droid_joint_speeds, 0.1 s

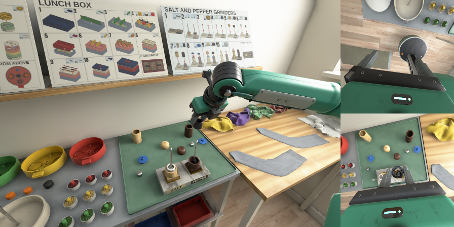R joints 122 67 -100 127 -94 83 60, 520 -304 279, 50 0 -87, 0 -100 0, 35. L joints 139 80 -98 128 123 -116 55, 335 383 336, 0 0 -100, 0 -100 0, 110. Torso joints 602. Base. Head -22 30. Camera 137 -33 568, 80 -32 -50, -37 -93 0

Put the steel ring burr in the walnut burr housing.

[-0.14, 0.05, -0.04, 0.25, -0.19, -0.08, 0.22, 0.77, 0.00, 0.01, 0.00, 0.00, 0.00, 0.00, -0.01, 0.00, 0.000, 0.000, 0.000, 0.00, 0.00, 0.00]
